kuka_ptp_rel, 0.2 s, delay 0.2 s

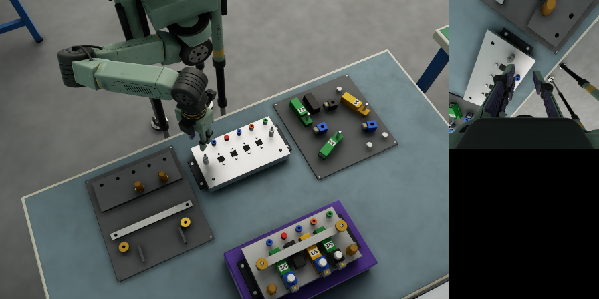R joints 86 108 -59 122 -58 104 -76, 545 -108 124, 0 0 -100, -85 -53 0, 35. Torso joints 573. Base. Camera 1079 -246 1149, -41 17 -90, 41 91 -2

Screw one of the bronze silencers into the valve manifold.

PTP_REL {A1 2.70, A2 -1.08, A3 -3.58, A4 -3.45, A5 -3.64, A6 -0.51, A7 -19.96}
